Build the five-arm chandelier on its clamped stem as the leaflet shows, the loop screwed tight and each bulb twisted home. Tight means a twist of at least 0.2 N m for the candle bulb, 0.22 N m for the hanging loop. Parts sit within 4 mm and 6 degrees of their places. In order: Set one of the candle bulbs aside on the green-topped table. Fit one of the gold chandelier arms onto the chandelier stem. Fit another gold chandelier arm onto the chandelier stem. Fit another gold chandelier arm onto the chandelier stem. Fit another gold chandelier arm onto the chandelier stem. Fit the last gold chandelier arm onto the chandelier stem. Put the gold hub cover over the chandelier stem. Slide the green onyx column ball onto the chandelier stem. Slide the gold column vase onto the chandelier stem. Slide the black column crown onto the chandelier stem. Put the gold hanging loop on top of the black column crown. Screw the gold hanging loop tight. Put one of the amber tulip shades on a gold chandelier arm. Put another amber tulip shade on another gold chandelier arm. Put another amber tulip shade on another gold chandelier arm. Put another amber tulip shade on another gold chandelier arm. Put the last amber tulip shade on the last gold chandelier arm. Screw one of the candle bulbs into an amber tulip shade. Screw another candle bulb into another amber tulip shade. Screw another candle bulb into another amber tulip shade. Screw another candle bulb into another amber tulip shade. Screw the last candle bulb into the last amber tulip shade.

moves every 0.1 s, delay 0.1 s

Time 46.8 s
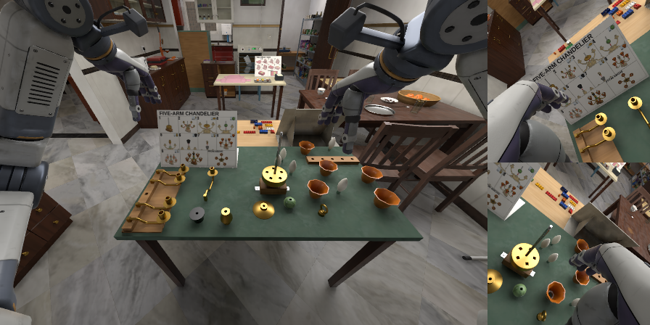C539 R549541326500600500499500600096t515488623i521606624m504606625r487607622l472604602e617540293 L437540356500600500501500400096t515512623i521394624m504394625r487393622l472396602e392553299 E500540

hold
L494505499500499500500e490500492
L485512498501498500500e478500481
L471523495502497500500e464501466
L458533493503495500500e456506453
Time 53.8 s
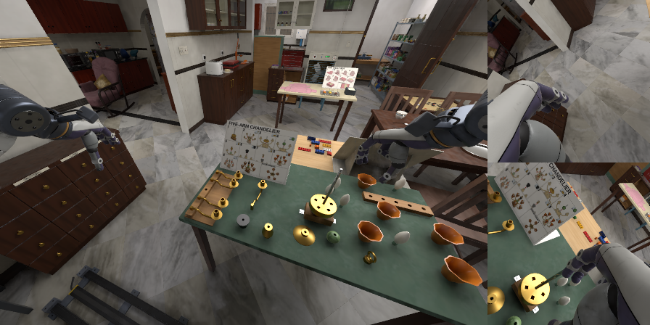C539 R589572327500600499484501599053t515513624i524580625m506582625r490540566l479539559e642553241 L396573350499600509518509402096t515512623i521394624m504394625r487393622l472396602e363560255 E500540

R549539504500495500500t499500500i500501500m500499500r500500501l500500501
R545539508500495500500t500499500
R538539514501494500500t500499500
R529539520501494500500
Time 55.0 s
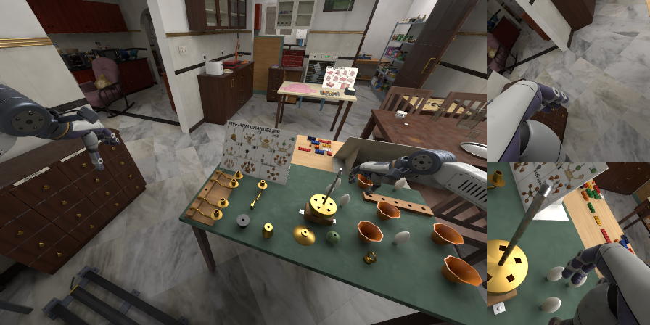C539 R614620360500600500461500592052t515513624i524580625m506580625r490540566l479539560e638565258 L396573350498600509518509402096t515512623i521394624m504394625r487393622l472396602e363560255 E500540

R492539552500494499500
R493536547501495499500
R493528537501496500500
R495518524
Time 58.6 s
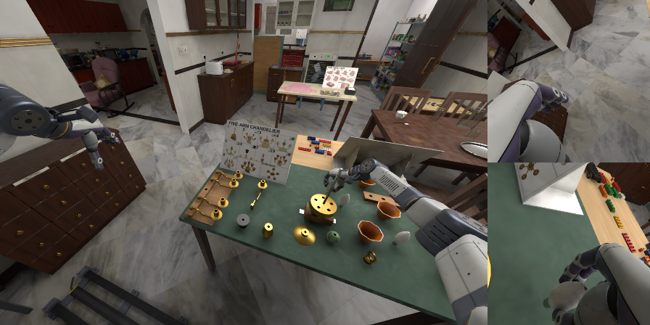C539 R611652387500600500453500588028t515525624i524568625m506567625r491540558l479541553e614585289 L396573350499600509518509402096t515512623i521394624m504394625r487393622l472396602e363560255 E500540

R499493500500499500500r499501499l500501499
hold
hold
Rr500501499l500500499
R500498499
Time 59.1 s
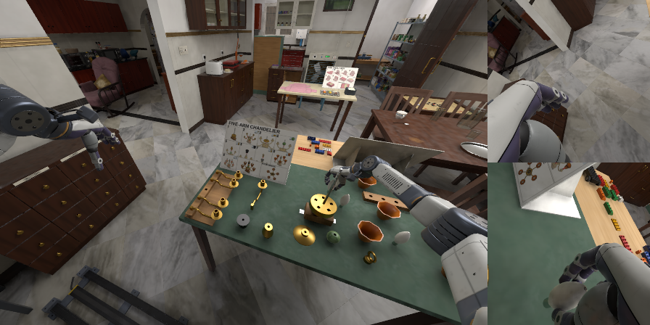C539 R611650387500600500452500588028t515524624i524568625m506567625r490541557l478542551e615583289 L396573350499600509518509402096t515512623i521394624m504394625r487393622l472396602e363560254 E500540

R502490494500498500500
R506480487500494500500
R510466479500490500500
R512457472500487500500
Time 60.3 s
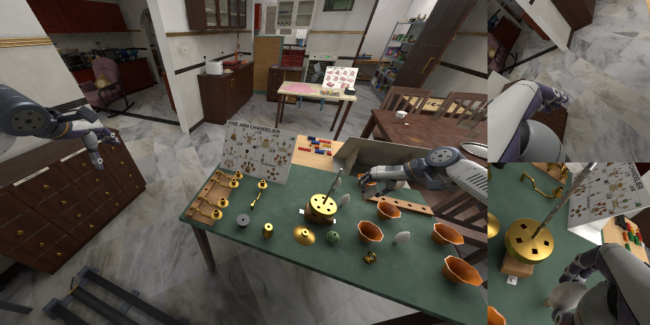C539 R626622351501600501419500559028t515524624i524568625m506567625r490542556l478542551e638567259 L396573350499600509518509402096t515512623i521394624m504394625r487393622l472396602e363560255 E500540

R523502446499486501500
R523506447499486501500
R521514450499485501500
R519522454499485500500
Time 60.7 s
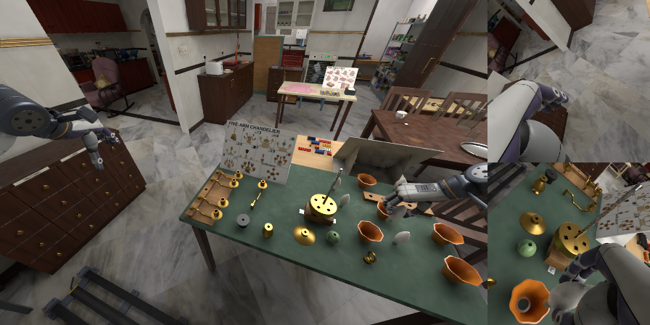C539 R637624325501600500408500538028t515524624i524568625m506567625r490542556l478542551e642558242 L396573350499600509518509402096t515512623i521394624m504394625r487393622l472396602e363560255 E500540

R517532460500485500500
R515540465500486500500
R514546469499486500500
R512548472499486500500
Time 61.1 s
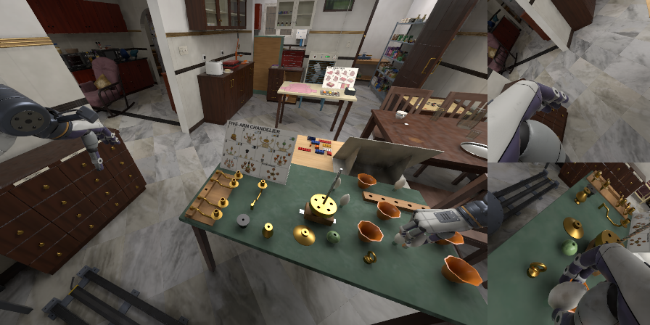C539 R644638309500600501402500518028t515524624i524568625m506567625r490542556l478542551e642558240 L396573350499600509518509402096t515512623i521394624m504394625r487393622l472396602e363560255 E500540

R509540478500489500500
R507527484500492500500
R504514491
R501505497
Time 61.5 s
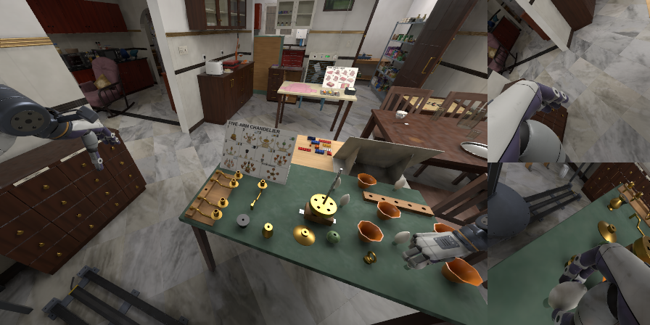C539 R647653300500600500400500503028t515524624i524568625m506567625r490542556l478542551e642563242 L396573350499600509518509402096t515512623i521394624m504394625r487393622l472396602e363560254 E500540

hold
hold
R500502500499500499500
R499504500
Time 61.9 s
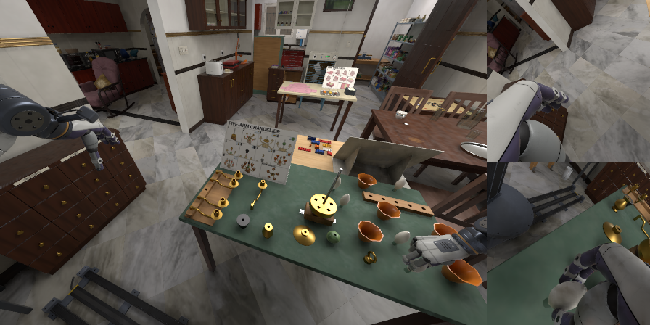C539 R648653300500600500400500503028t515524624i524568625m506567625r490542556l478542551e642563242 L396573350499600509518509402096t515512623i521394624m504394625r487393622l472396602e363560255 E500540

R499508501499500499500
R499510501499500498500
R499509501
R500506500t500514497m500494499r500501499
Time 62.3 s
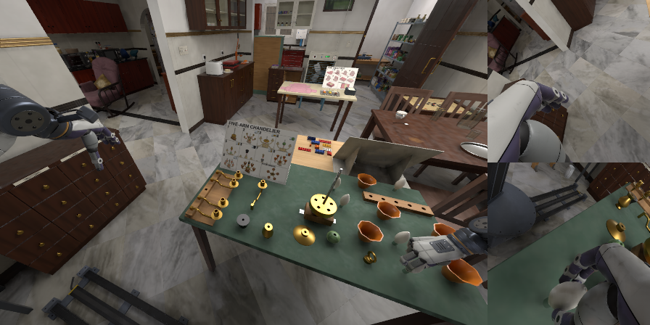C539 R647656300502600499400502503028t515524624i524568625m506567625r490542556l478542551e641565243 L396573350499600509518509402096t515512623i521394624m504394625r487393622l472396602e363560255 E500540

R500504499
R500503500t500511498i499494499m500496499r500501500
Rt501504499i500498499m500498499r500500501
Rt501499500i500501500m500501499r500499500
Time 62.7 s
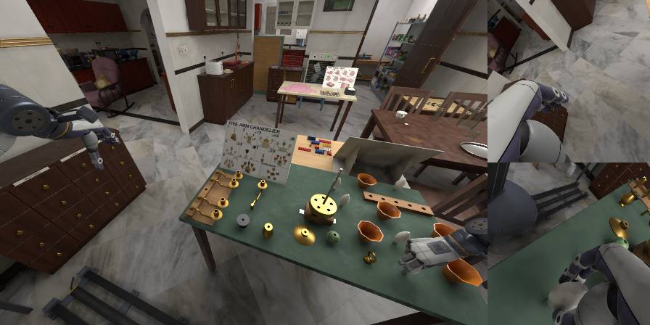C539 R647658300502600498400503503028t514524624i524568625m506567626r490543556l478542551e641566244 L396573350499600509518509402096t515512623i521394624m504394625r487393622l472396602e363560255 E500540

Rt501497500i500503500m500503500r500499500
Rt500495500i500505500m500505500
Rt500493500i500508500m500509500r500500503l500499503
Rt500495500i500506500m500506500r500499504
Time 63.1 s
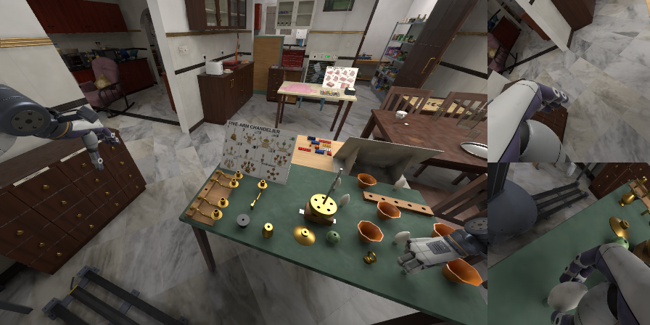C539 R647658300503600498400503503035t515521624i524571625m506570625r490542556l478542551e641566244 L396573350499600509518509402096t515512623i521394624m504394625r487393622l472396602e363560255 E500540

Rt500498500r500498507l501498506
Rl501499503
Rr500500504
Rr500500502l500500502
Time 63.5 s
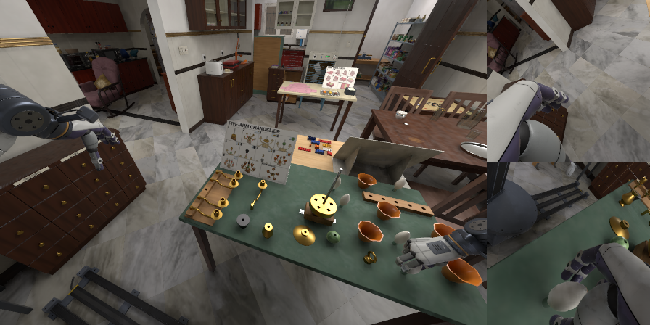C539 R647658300503600498400503503045t515517624i524577625m506576625r490540563l479539556e641566244 L396573350499600509518509402096t515512623i521394624m504394625r487393622l472396602e363560255 E500540

Rr500500502
hold
R500499500m500501500l500500502
R500496500
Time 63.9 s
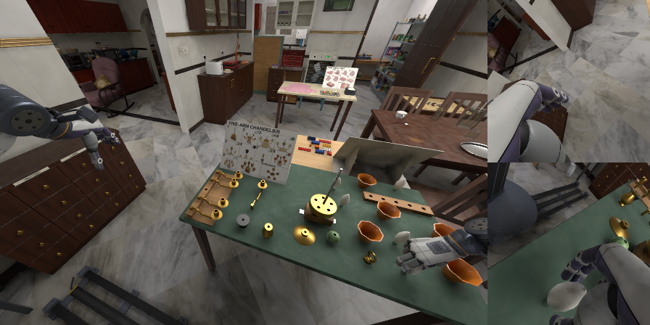C539 R647658300503600498400503503045t515517624i524577625m506576625r490540565l478539558e641566244 L396573350499600509518509402096t515512623i521394624m504394625r487393622l472396602e363560255 E500540

R500489500
R500477500
R499466501t500501500
R497461508500502500500t501506500i500497500m500497500l501500499
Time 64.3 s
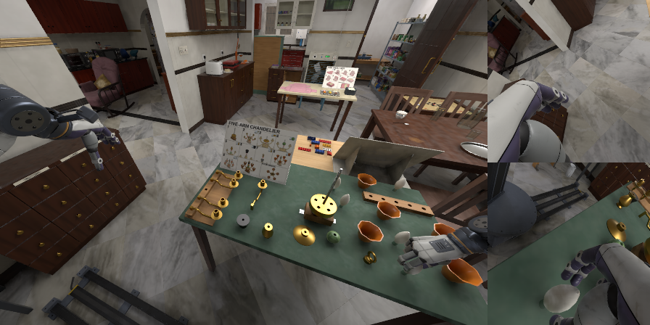C539 R647652300503600498400503503045t515517624i524577625m506577625r490540566l478539559e642561241 L396573350499600509518509402096t515512623i521394624m504394625r487393622l472396602e363560254 E500540

R495462517500506500500t500501500i499500500m500499500l501500500
R491468534500512500500t500507499i499496499m500497499l500500499
R487474548499516499500t500498500i500500501m500499500l500500501
R485477557499519499500t500498500i501500500m500500501
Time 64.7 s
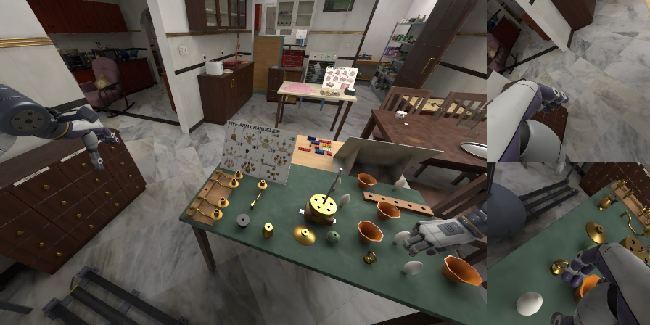C539 R644637311503600498401503515038t515522624i523574625m506575625r490540566l479539559e642560243 L396573350499600509518509402096t515512623i521394624m504394625r487393622l472396602e363560255 E500540

R485477559500520498500e495513525
R483478558500520498500m500501500e494509529
R481478556500520498500
R477482553500520499500
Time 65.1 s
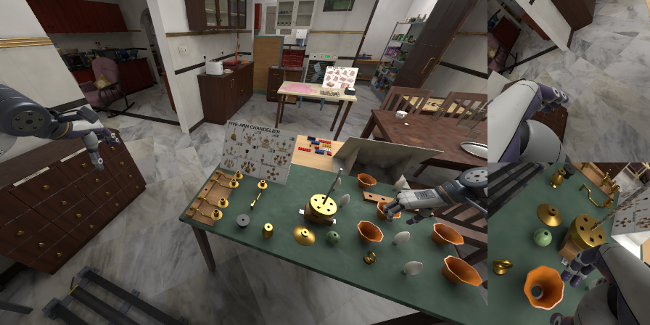C539 R637627335505600496409506542041t515519624i524575625m506575626r490540566l479539560e639565254 L396573350498600509518509402096t515512623i521394624m504394625r487393622l472396602e363560255 E500540

R472486551500520499500
R466490549499520499500
R461493547499520498500
R456496544499520498500
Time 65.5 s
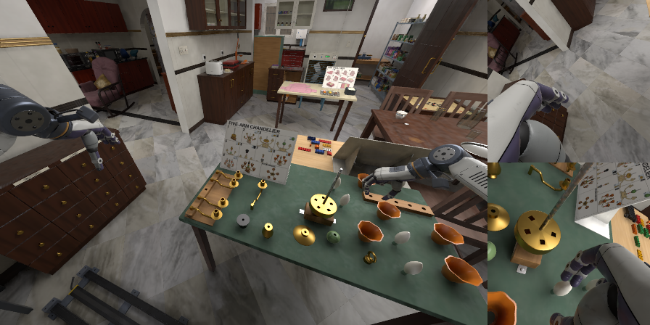C539 R625621356504600493426508566042t515518624i524575625m506576625r490540566l479539560e634569267 L396573350498600509518509402096t515512623i521394624m504394625r487393622l472396602e363560255 E500540

R453498542500520499500
R451501541500520499500e483501531
R450501541499520499500
R450501541499519499500
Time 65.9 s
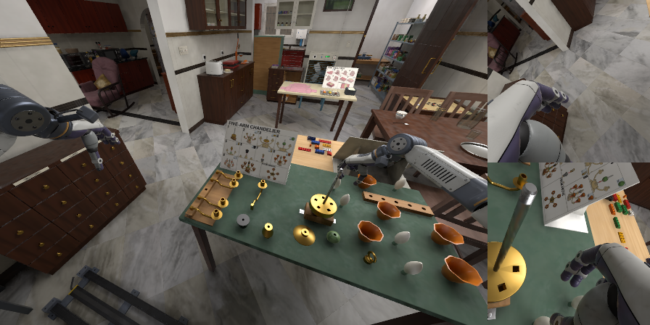C539 R608621371504599491445510583042t515518624i524575625m506576625r490540566l479539560e629570276 L396573350498600509518509402096t515512623i521394624m504394625r487393622l472396602e363560255 E500540

R450502540499520499500
R450503537499520499500
R450506534499520499500
R449511528499520499500
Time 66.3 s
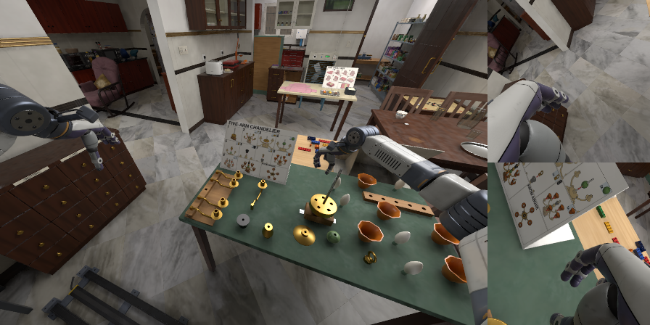C539 R584621390501599487474513596042t515518624i524575625m506576625r490540566l479539560e612571296 L396573350498600509518509402096t515512623i521394624m504394625r487393622l472396602e363560255 E500540

R447515522499520499500
R446520515499520499500e460505526
R445523511499520500500e459506522
R445526506499520500500e457509519
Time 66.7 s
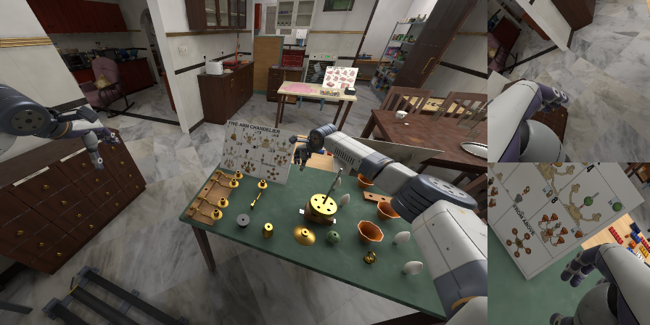C539 R562628398498599485503515599042t515518624i524575625m506576625r490540566l479539560e595573307 L396573350498600509518509402096t515512623i521394624m504394625r487393622l472396602e363560255 E500540

R444530502498520500500e452512517
R445531500498520500500e448512515
R446529500499519500500
R456523500499515500500
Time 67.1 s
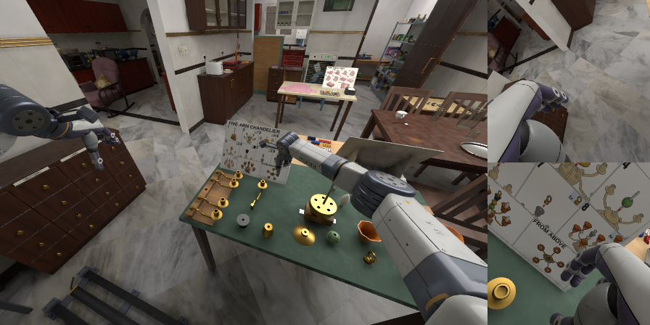C539 R541639399494598484528517594042t515518624i524575625m506576625r490540566l479539560e579577312 L396573350498600509518509402096t515512623i521394624m504394625r487393622l472396602e363560255 E500540

R469516500499511500500
R484509500500506500500
R495503500
hold
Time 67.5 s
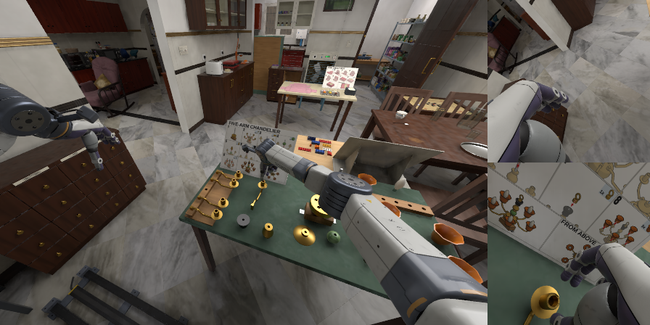C539 R527646399491598484544518588042t515518624i524575625m506576625r490540566l479539560e563579314 L396573350499600509518509402096t515512623i521394624m504394625r487393622l472396602e363560255 E500540

R500500500500500500500
hold
R499501500
R500505499
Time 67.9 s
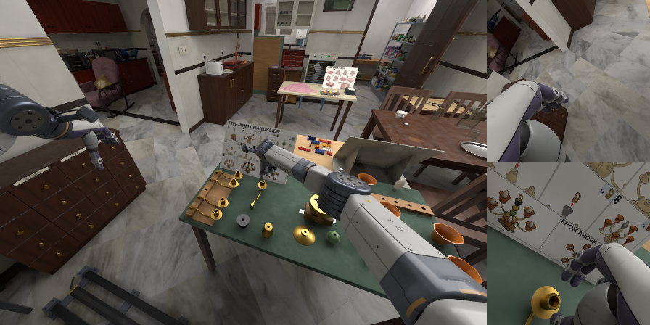C539 R527646399491598484544518588042t515518624i524575625m506576625r490540566l479539560e562580314 L396573350499600509518509402096t515512623i521394624m504394625r487393622l472396602e363560255 E500540

R500512499
R500519499499499500500
R499523498
R499519498
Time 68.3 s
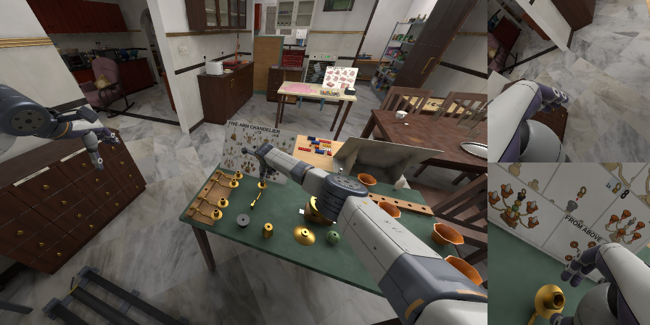C539 R526652399491598483543519588042t515518624i524575625m506576625r490540566l479539560e559583313 L396573350498600509518509402096t515512623i521394624m504394625r487393622l472396602e363560255 E500540

R499512498
R500505499
hold
hold
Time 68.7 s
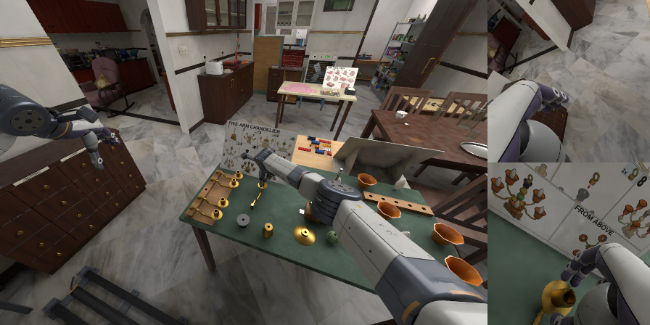C539 R526656398492598483543519588042t515518624i524575625m506576625r490540566l479539560e558584313 L396573350499600509518509402096t515512623i521394624m504394625r487393622l472396602e363560255 E500540

Rt500505500i500495500m500494500
Rt500511500i500489500m500488500
Rt500511500i500489500m500488500
Rt500510500i499489500m500489500
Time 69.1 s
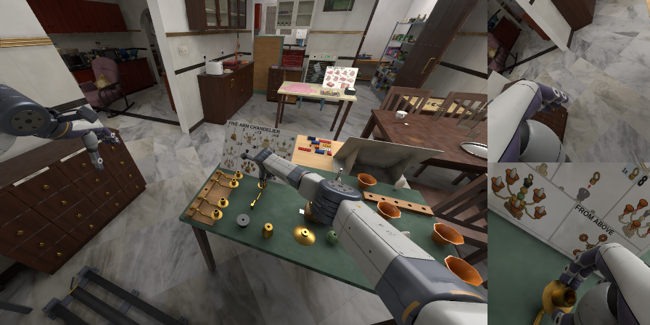C539 R526656398492598483543519588023t515527624i524566625m506565626r490540566l479539560e558584313 L396573350499600509518509402096t515512623i521394624m504394625r487393622l472396602e363560255 E500540

Rt500508500i499495500m500495500
Rt500500499i499500500m500499499
Rt501507498i499498499m500497498r500500499l500500499
Rt501513496i499494498m499493497r500500497l500500497
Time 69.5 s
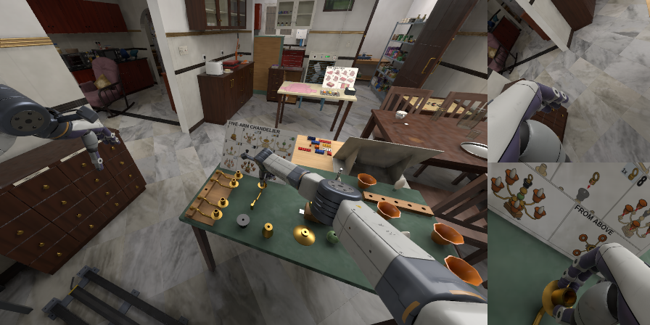C539 R526656398492598483543519588019t515528624i523563625m506563626r490540565l479539560e558584313 L396573350499600509518509402096t515512623i521394624m504394625r487393622l472396602e363560255 E500540

Rt502517495i499492498m499492497
Rr500500497l501500497
Rt501517495i499491497m500491496r500500497
R500498500t501516495l501501498
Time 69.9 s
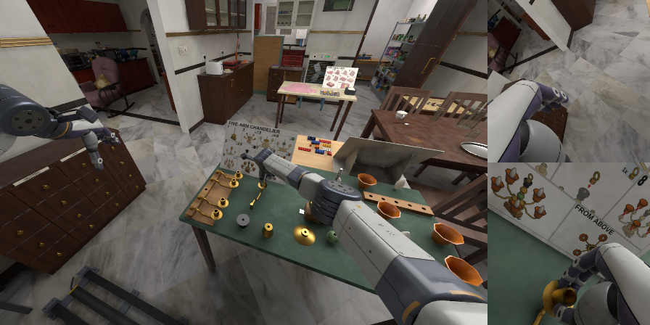C539 R526657398492598483543519588017t515530624i523562626m506562625r491540562l479539556e558584313 L396573350499600509518509402096t515512623i521394624m504394625r487393622l472396602e363560255 E500540

R500497500499500500500r500500497l500500498
R500494501
R500491500r500501497l500500498
R500488500
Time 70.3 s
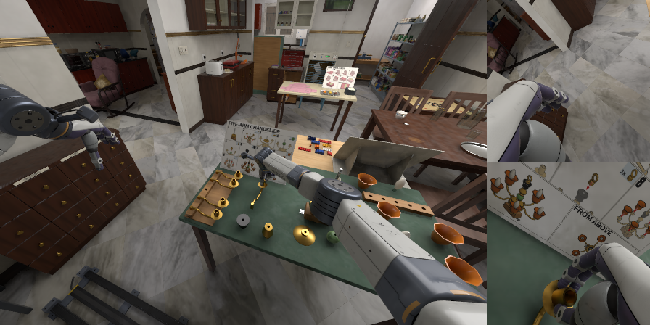C539 R526655398492598483543519588017t515530624i524562625m506562625r491540559l479540554e558584313 L396573350499600509518509402096t515512623i521394624m504394625r487393622l472396602e363560255 E500540

R500486500
R500488500499500501500r499501499l500501498
R500492500
R500496500
